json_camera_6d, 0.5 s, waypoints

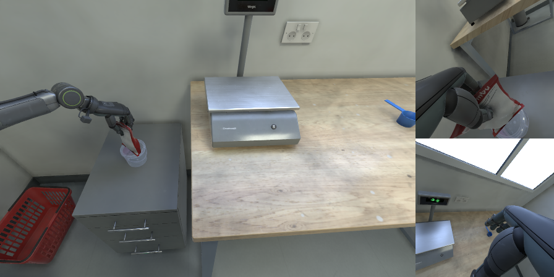R 205 -406 119, -2 71 71, 66 -53 54, 114, tips 18 -13 147, 25 124 148, 5 125 149, -15 125 145, -33 123 122. L -357 -32 802, -2 67 74, -79 45 -43, 6, tips 18 -43 149, 25 -68 149, 4 -67 149, -15 -61 145, -32 -63 130. Camera 756, 2 -70 -71
{"right": {"position": [0.205, -0.406, 0.119], "rotation": [-0.755, -0.474, 0.454, 0.656, -0.526, 0.542], "gripper": 0.114, "thumb": [0.018, -0.013, 0.147], "index": [0.025, 0.124, 0.148], "middle": [0.005, 0.125, 0.149], "ring": [-0.015, 0.125, 0.145], "little": [-0.033, 0.123, 0.122]}, "left": {"position": [-0.357, -0.032, 0.802], "rotation": [0.618, 0.588, -0.522, -0.786, 0.447, -0.428], "gripper": 0.006, "thumb": [0.018, -0.043, 0.149], "index": [0.025, -0.068, 0.149], "middle": [0.004, -0.067, 0.149], "ring": [-0.015, -0.061, 0.145], "little": [-0.032, -0.063, 0.130]}}

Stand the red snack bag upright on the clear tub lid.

{"right": {"position": [0.205, -0.406, 0.119], "rotation": [-0.755, -0.475, 0.453, 0.656, -0.526, 0.541], "gripper": 0.114, "thumb": [0.018, -0.013, 0.147], "index": [0.025, 0.124, 0.148], "middle": [0.005, 0.125, 0.149], "ring": [-0.015, 0.125, 0.145], "little": [-0.033, 0.123, 0.122]}, "left": {"position": [-0.356, -0.030, 0.805], "rotation": [0.625, 0.587, -0.515, -0.781, 0.454, -0.429], "gripper": 0.007, "thumb": [0.018, -0.042, 0.148], "index": [0.025, -0.068, 0.149], "middle": [0.004, -0.069, 0.149], "ring": [-0.015, -0.064, 0.145], "little": [-0.033, -0.067, 0.131]}}
